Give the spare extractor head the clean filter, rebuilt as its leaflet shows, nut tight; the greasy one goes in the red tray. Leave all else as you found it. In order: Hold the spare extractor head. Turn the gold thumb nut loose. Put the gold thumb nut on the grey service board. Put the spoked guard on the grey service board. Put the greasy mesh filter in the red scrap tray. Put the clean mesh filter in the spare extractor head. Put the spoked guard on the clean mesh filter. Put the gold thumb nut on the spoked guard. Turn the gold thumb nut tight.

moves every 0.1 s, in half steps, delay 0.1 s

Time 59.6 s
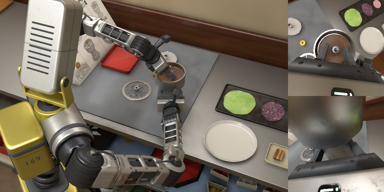C545 R517792551500517598600500500074e510762428 L518766548554581521536500407047e426718572

hold
hold
hold
L502500499500500500460
L503500501500500500460
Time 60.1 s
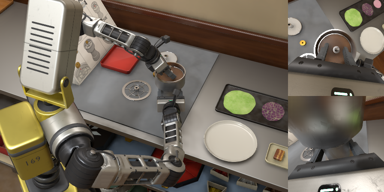C545 R517792551500517598600500500074e510762428 L519766548554581521536500407045e426718572

L503500501500500500460
L500498500500500500479
L500488500
L500470500
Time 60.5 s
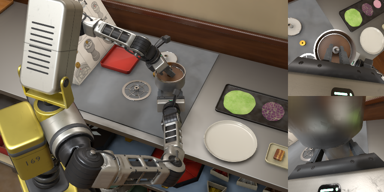C545 R517792551500517598600500500074e510761428 L519766548554582521536500407021e426718572

L500450500e497474499
L500436500e498464496
L499430503
L493434510500498500500
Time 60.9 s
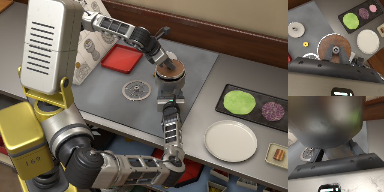C545 R517792551500517598600500500074e511762428 L519753548554581521536500407021e425712571

L474454535500492500500
L455476561500486500500
L441494578500480500500
L437502585500478500500
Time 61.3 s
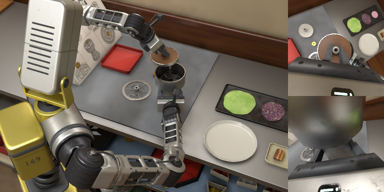C545 R517792551500517598600500500074e511762428 L512746558553581525543500410021e419710573

L436508587500478500500
L433514586500480500500e430512509
L435522585500478500500e433514506
L438532582500478500500e435516502
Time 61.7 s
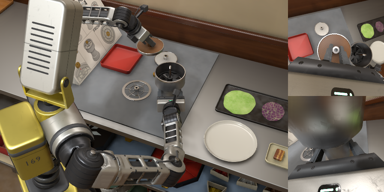C545 R517792551500517598600500500074e511762428 L497748577548581533557499418021e403713576

L441546578501478502500
L443554575503478501500
L445562570500478500500
L446566567500478500500
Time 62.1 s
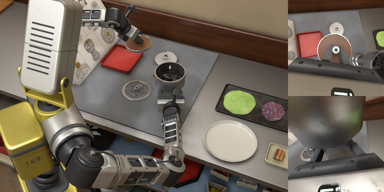C545 R517792551500517598600500500074e511762428 L483761596541581542572500430021e388719576

L446568567500480500500
L448566566500480500500
L446566567500478500500
L448566566500478500500
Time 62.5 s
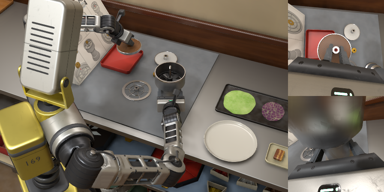C545 R517792551500517598600500500074e511762428 L473774610534582547581500441021e383722575

L451566563502480499500
L454564555502482499500
L470560535500488500500
L488554516
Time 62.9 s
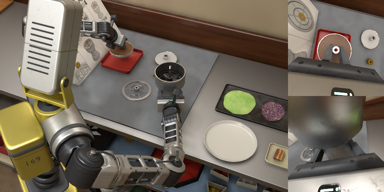C545 R517792551500517598600500500074e511762428 L462789623527581552589500454021e380725575

L497538503e511498504
L498518501e507496501
hold
L500502500
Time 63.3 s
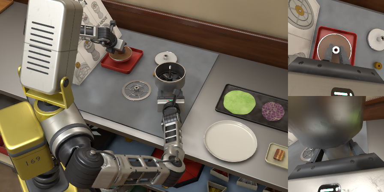C545 R517792551500517598600500500074e511762428 L461796624527581552589500454021e382725575

hold
hold
hold
L503510501
L503522503
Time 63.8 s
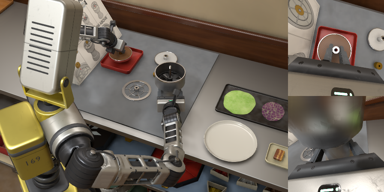C545 R517792551500517598600500500074e511762428 L461796624527581552589500454021e382725575

L502528504
L501528502
L500524500
L500516500
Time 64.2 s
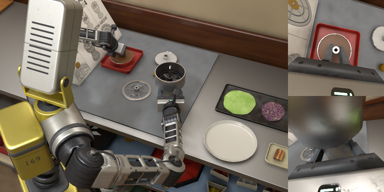C545 R517792551500517598600500500074e510762428 L462803625527581552589500454021e385727575

L499508498
hold
L500500500
hold
L500500500500500500530
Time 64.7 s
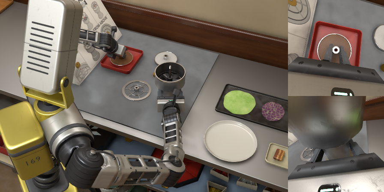C545 R517792551500517598600500500074e510762428 L462804625527581552589500454021e386728575

hold
hold
hold
L500498500
L500486500
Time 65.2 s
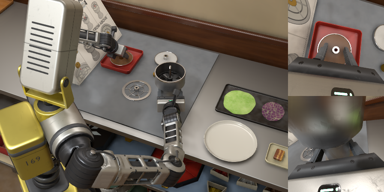C545 R517792551500517598600500500074e510762428 L462804624527581552589500454051e386728575

L502470499
L506448499
L518434501
L549444498502506499500
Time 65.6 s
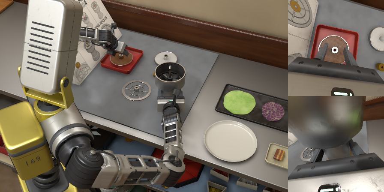C545 R517792551500517598600500500074e511761428 L463795624527581552589499454051e384725575

L582466497502514499500
L594486496502518499500
L599494496504516498500e574498505
L598498494504516498500e579498500
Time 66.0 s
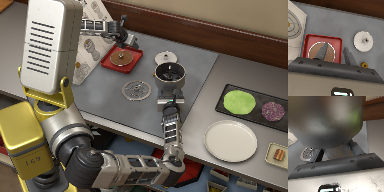C545 R517792551500517598600500500074e510762428 L478789624532581550584500446051e393725577

L601496495503516497500
L599498496503516497500
L598498494504516498500
L591504493504514498500
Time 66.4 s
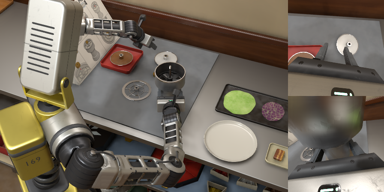C545 R517792551500517598600500500074e511762428 L502788623540579547576500435051e416727575

L576514495501512497500
L549530498501508497500
L522544499502504499500
L507534501
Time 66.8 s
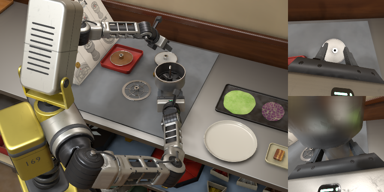C545 R517792551500517598600500500074e511762428 L516791622544578544571499430051e427730571

L501518502
hold
L498502501
hold
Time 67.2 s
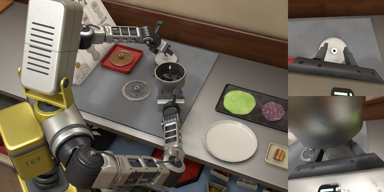C545 R517792551500517598600500500074e511762428 L517796622545578545571500429051e429733570

hold
L498510501
L498522501
L500530500
L499532498
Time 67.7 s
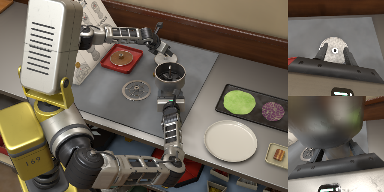C545 R517792551500517598600500500074e511762428 L517800622544578545571500430051e430735569

L499528498
L500520500
hold
L500502500
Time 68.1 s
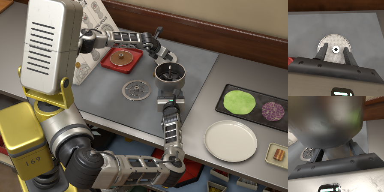C545 R517792551500517598600500500074e511762428 L517805622544578545571500430051e431738568

hold
hold
L500500500500500500460
L500500500500500500460
L500500500500500500460
